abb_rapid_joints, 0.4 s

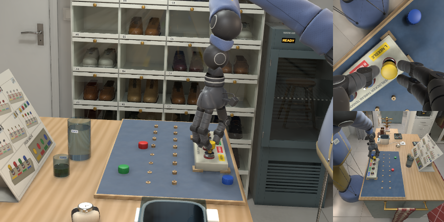R joints 124 23 -116 134 -61 15 148, 517 -44 97, 0 0 -100, 65 76 -1, 33, tips 0 -29 176, 15 26 177, -15 28 178. Torso joints 637. Camera 563 1376 610, 6 -96 -29, -100 -8 4
MoveAbsJ [124.5,23.4,-116.1,134.4,-60.6,15.1,147.7], vmax, fine, tool0;
g_MoveTo 32.9;
Set_thumb [0.0,-28.7,176.4];
Set_index [15.2,25.9,177.2];
Set_middle [-15.2,27.6,178.1];
Set_torso [637.0];

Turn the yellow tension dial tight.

MoveAbsJ [125.5,23.0,-117.5,134.3,-59.3,15.2,103.1], vmax, fine, tool0;
g_MoveTo 35.7;
Set_thumb [0.0,-29.3,176.6];
Set_index [15.2,28.3,177.5];
Set_middle [-15.2,28.4,178.0];
